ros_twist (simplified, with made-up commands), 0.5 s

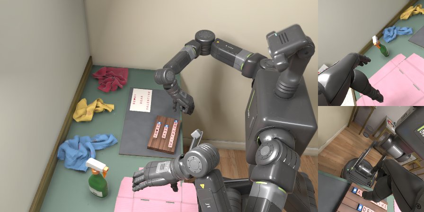R 351 -140 123, 0 0 -100, -100 0 0, 38, tips 15 11 125, 15 84 125, 6 44 74, -10 40 66, -21 39 60. L 377 350 276, 0 0 -100, -100 0 0, 96, tips 15 12 123, 21 -106 124, 4 -106 125, -13 -107 122, -28 -104 102. Base. Camera 337 762 1014, 10 -71 -70, -97 -22 8

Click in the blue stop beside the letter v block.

right_twist: {linear: {x: -0.079, y: 0.032, z: 0.140}, angular: {x: 0.00, y: 0.00, z: 0.00}}
right_gripper: {position: 0.071}
right_thumb: {thumb_x: 0.000, thumb_y: -0.033, thumb_z: -0.003}
right_index: {index_x: 0.000, index_y: 0.032, index_z: -0.003}
right_middle: {middle_x: 0.000, middle_y: 0.000, middle_z: 0.000}
right_ring: {ring_x: 0.000, ring_y: 0.000, ring_z: 0.000}
right_little: {little_x: 0.000, little_y: 0.000, little_z: 0.000}
left_twist: {linear: {x: 0.000, y: 0.000, z: 0.000}, angular: {x: 0.00, y: 0.00, z: 0.00}}
left_gripper: {position: 0.096}
left_thumb: {thumb_x: 0.000, thumb_y: 0.000, thumb_z: 0.000}
left_index: {index_x: 0.000, index_y: 0.000, index_z: 0.000}
left_middle: {middle_x: 0.000, middle_y: 0.000, middle_z: 0.000}
left_ring: {ring_x: 0.000, ring_y: 0.000, ring_z: 0.000}
left_little: {little_x: 0.000, little_y: 0.000, little_z: 0.000}
cmd_vel: {linear: {x: 0.000, y: 0.000}, angular: {z: 0.000}}
